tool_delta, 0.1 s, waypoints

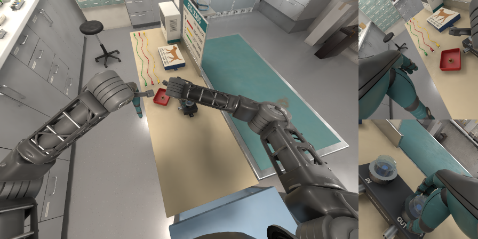R 57 560 407, -1 100 1, 79 0 61, 52, tips 15 12 124, 24 79 125, 6 79 125, -10 43 56. L -171 411 290, 0 100 0, 29 0 -96, 96, tips 15 12 123, 21 -106 124, 4 -106 125, -13 -107 122. Camera 624, 0 89 46, 100 0 0

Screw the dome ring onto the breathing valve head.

R499500501500499503509t500494500i500506500m500506500r500500500 L501501500500500500500
